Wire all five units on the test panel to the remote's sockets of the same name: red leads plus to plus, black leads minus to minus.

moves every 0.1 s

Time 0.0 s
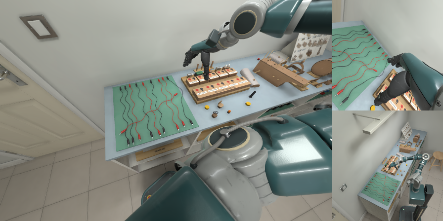C556 R531571350500600500438500579096t515488623i521606624m504606625r487607622l472604602e603510273 E462555

R499500499
E503495
E509487
E512482
hold
hold
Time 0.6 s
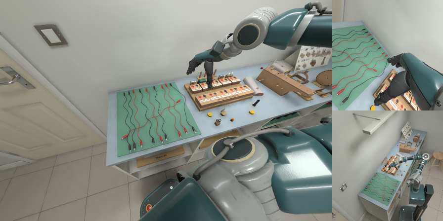C552 R536572348500600500441500581096t515488623i521606624m504606625r487607622l472604602e605511269 E464552

hold
hold
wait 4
Ri499500500m500490500r500497501
Ri497500500m500466493r500476499l501488505
Ri495500500m501446471r501442481l505457504
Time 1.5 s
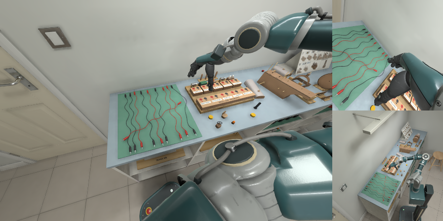C552 R536572348500600500442500581095t515488623i520606624m504591624r487598623l472601604e605511268 E464552

Ri495500500m502453457r502442455l507438480
Rm501476463r503465451l505453456
Rm501493482l502481459
Rm501498493l500499478
Rm500500495l501500495
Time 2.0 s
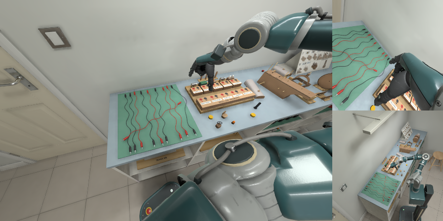C552 R536572348500600500442500581072t515488623i515605624m506544578r490539570l478538563e605511268 E464552

Rm500500496r500501496l501501497
hold
Rl500500498
Rl500500499
B499499499
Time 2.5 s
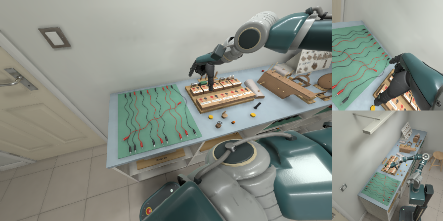C552 R536572348500600500442500581072t515488623i515605624m506544574r490540566l479539560e605511268 E464552

B493495494
B483487486
B471478476
B461471468
B454466462
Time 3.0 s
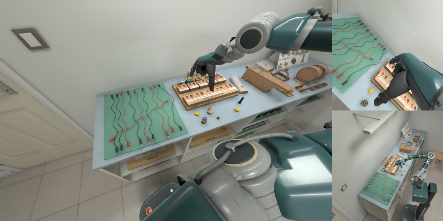C552 R537572348500600500442500581072t515488623i515605624m506544574r490540566l479539560e602512269 E464552

B451464459
B451464459
B455467462
B460471466
B469477473
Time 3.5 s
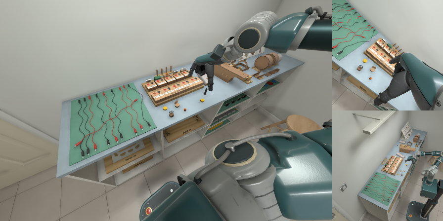C552 R536572348500600500442500581072t515488623i515605624m506544574r490540566l479539560e601511270 E464552

B479484482
B491493492
hold
hold
hold
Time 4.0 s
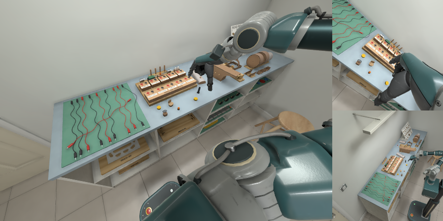C552 R536572348500600500442500581072t515488623i515605624m506544574r490540566l479539560e605511268 E464552

hold
hold
hold
hold
hold
hold
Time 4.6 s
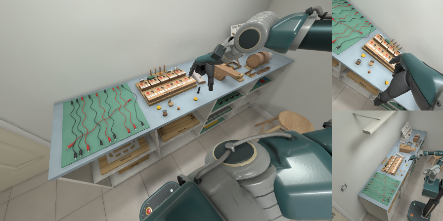C552 R536572348500600500442500581072t515488623i515605624m506544574r490540566l479539560e605511268 E464552

hold
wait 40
R499500500
R499501502500499501500
R498502505
R497503507499499501500e504511511
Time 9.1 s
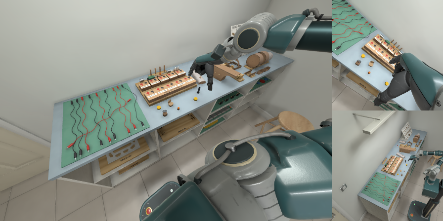C552 R536573350499600500441500581072t515488623i515605624m506544574r490540566l479539560e605512269 E464552

R496504509499498502500e505515515
R496505512498497503500e506518517
R495506513498497503500e504519520
R494508515498497503500e504522522
R492510516498496503500e503525524
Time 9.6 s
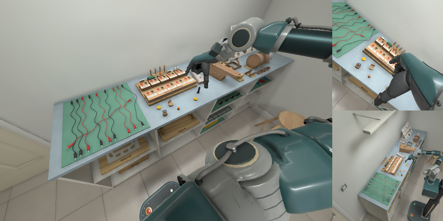C552 R534576357494600496437499577072t515488623i515605624m506544574r490540566l479539560e608522279 E464552

R490513518497495504500e501527527
R488515519497495504500e499529529
R485517519497495504500e496531531
R482520519496494504500e493533533
R479522519496492504500e489535535
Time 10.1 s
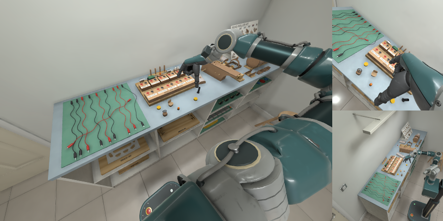C552 R526586367487598487429500570072t515488623i515605624m506544574r490540566l479539560e606538295 E464552

R475524518495492503500e485535535
R471526516495491503500
R466528514495490504500
R462528511495490504500e472537534
R458529508494489503500e467533533
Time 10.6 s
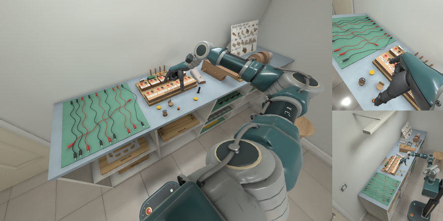C552 R508601375484595474417501556072t515488623i515605624m506544574r490540566l479539560e594558314 E464552

R454529505494488503500
R450529501495487503500
R448529496495486502500
R445527491495486502500
R443525487495485502500
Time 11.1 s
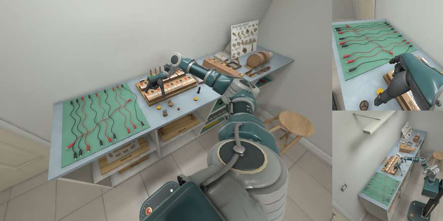C552 R481616373488591460406502533072t515488623i515605624m506544574r490540566l479539560e571575329 E464552

R442523482495484501500
R442520478496484501500e445517513
R443517475497484501500e445512510
R445515472497484501500
R446513468497484501500
